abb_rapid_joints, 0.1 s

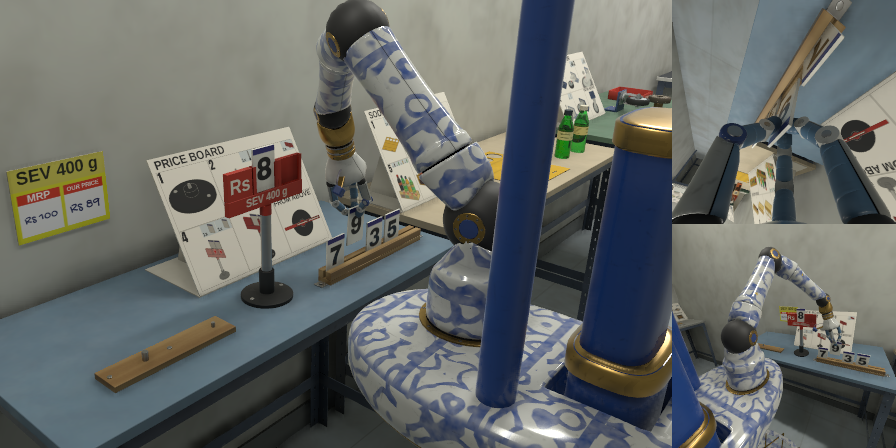R joints -8 39 -40 102 10 38 -31, 496 -261 143, 1 -34 -94, 100 0 1, 0, tips 0 -11 146, 6 4 146, -5 4 146. Torso joints 534. Base. Camera -352 843 664, 59 -72 -37, -77 -64 2
MoveAbsJ [-7.8,39.0,-40.5,101.7,10.2,38.4,-31.2], vmax, fine, tool0;
g_MoveTo 0.4;
Set_thumb [0.0,-11.2,146.4];
Set_index [5.9,3.6,146.0];
Set_middle [-5.2,3.8,145.9];
Set_torso [534.0];
Set_base [0.0,0.0,0.0];

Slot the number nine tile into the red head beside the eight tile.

MoveAbsJ [-10.3,34.9,-43.5,99.5,7.9,44.8,-30.5], vmax, fine, tool0;
g_MoveTo 0.0;
Set_thumb [0.0,0.9,140.2];
Set_index [-8.8,-4.9,135.6];
Set_middle [10.3,-5.8,135.3];
Set_base [0.1,0.0,0.0];
